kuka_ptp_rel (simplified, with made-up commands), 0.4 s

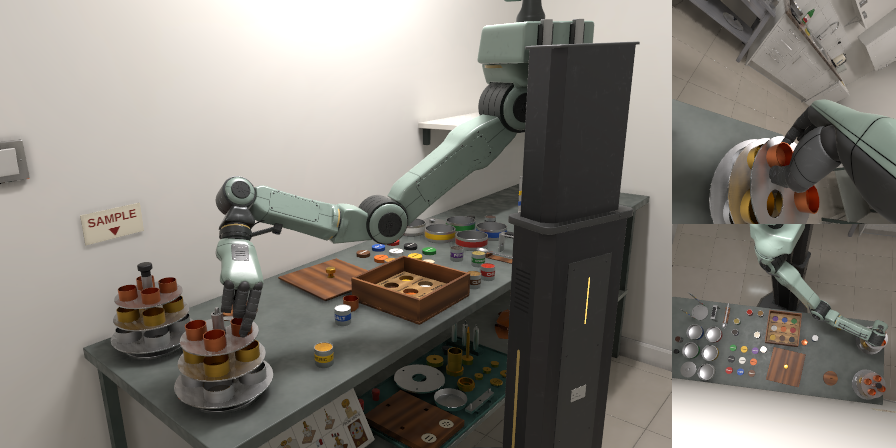R joints -82 49 63 38 -98 -84, 56 701 157, 2 20 -98, -99 14 0, 21, tips 19 28 148, 20 83 150, 8 54 76, -13 51 68. Torso joints 634. Camera -949 967 657, 86 -42 -28, -44 -89 -4

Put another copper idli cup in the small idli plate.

PTP_REL {A1 -0.03, A2 -0.07, A3 -0.05, A4 -0.02, A5 0.10, A6 -0.06}
GRIP(6.3)
